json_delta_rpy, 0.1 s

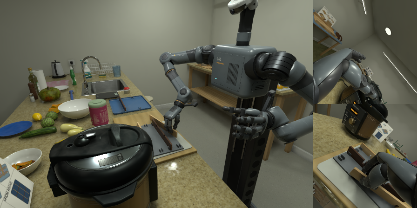R 419 -44 73, 7 9 -99, 95 29 9, 7, tips 16 33 124, 24 57 125, 6 57 125, -13 42 57. L 404 367 351, 90 -39 17, -39 -92 -6, 96, tips 17 13 122, 29 -106 123, 6 -107 125, -18 -107 121. Base. Camera 778 748 598, -29 -87 -39, -94 33 -2

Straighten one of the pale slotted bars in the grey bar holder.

{"right": {"position": {"x": 3.8, "y": -1.7, "z": 11.6}, "rotation": {"roll": -1.7, "pitch": -0.4, "yaw": -1.0}, "grip": 0.17, "thumb": {"thumb_x": 0.0, "thumb_y": -3.3, "thumb_z": 0.0}, "index": {"index_x": 1.1, "index_y": 4.9, "index_z": 0.1}, "middle": {"middle_x": 0.0, "middle_y": 6.0, "middle_z": 0.1}, "ring": {"ring_x": 0.0, "ring_y": 0.5, "ring_z": 2.1}}}
